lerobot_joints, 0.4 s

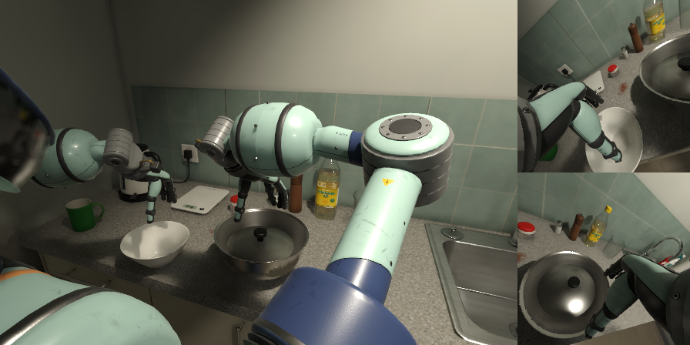R joints 114 20 -100 102 -105 96 -71, 555 -54 1146, 1 0 -100, 86 -50 1, 96, tips 15 -12 123, 21 103 125, 4 106 125, -12 107 122. L joints 90 53 -77 122 61 -91 73, 530 210 1110, 0 1 -100, -99 -14 0, 96, tips 15 9 124, 21 -103 125, 4 -102 125, -13 -103 122. Torso joints 448. Camera -7 -272 1478, 87 33 -37, 36 -93 0
{"right_j1.pos": 113.7, "right_j2.pos": 19.8, "right_j3.pos": -100.3, "right_j4.pos": 101.6, "right_j5.pos": -104.6, "right_j6.pos": 96.0, "right_j7.pos": -70.8, "right_grip.pos": 100, "right_thumb_x.pos": 14.9, "right_thumb_y.pos": -12.1, "right_thumb_z.pos": 123.1, "right_index_x.pos": 21.0, "right_index_y.pos": 102.6, "right_index_z.pos": 125.2, "right_middle_x.pos": 4.4, "right_middle_y.pos": 106.3, "right_middle_z.pos": 125.3, "right_ring_x.pos": -12.4, "right_ring_y.pos": 106.9, "right_ring_z.pos": 122.0, "left_j1.pos": 90.5, "left_j2.pos": 53.2, "left_j3.pos": -77.3, "left_j4.pos": 121.6, "left_j5.pos": 60.6, "left_j6.pos": -91.3, "left_j7.pos": 73.1, "left_grip.pos": 100, "left_thumb_x.pos": 15.4, "left_thumb_y.pos": 8.5, "left_thumb_z.pos": 123.9, "left_index_x.pos": 20.8, "left_index_y.pos": -102.7, "left_index_z.pos": 125.2, "left_middle_x.pos": 4.4, "left_middle_y.pos": -102.3, "left_middle_z.pos": 125.3, "left_ring_x.pos": -12.7, "left_ring_y.pos": -102.7, "left_ring_z.pos": 121.6, "t1.pos": 448.1}

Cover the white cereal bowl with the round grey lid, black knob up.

{"right_j1.pos": 113.9, "right_j2.pos": 20.2, "right_j3.pos": -100.2, "right_j4.pos": 102.6, "right_j5.pos": -104.1, "right_j6.pos": 96.4, "right_j7.pos": -70.4, "right_grip.pos": 100, "right_thumb_x.pos": 15.0, "right_thumb_y.pos": -12.4, "right_thumb_z.pos": 123.1, "right_index_x.pos": 21.1, "right_index_y.pos": 105.4, "right_index_z.pos": 124.0, "right_middle_x.pos": 4.4, "right_middle_y.pos": 106.7, "right_middle_z.pos": 125.3, "right_ring_x.pos": -12.3, "right_ring_y.pos": 106.9, "right_ring_z.pos": 122.1, "left_j1.pos": 90.5, "left_j2.pos": 53.2, "left_j3.pos": -77.3, "left_j4.pos": 121.7, "left_j5.pos": 60.6, "left_j6.pos": -91.3, "left_j7.pos": 73.2, "left_grip.pos": 100, "left_thumb_x.pos": 14.6, "left_thumb_y.pos": 9.1, "left_thumb_z.pos": 123.6, "left_index_x.pos": 20.8, "left_index_y.pos": -102.9, "left_index_z.pos": 125.1, "left_middle_x.pos": 4.3, "left_middle_y.pos": -102.8, "left_middle_z.pos": 125.2, "left_ring_x.pos": -12.7, "left_ring_y.pos": -103.5, "left_ring_z.pos": 121.2, "t1.pos": 448.1}
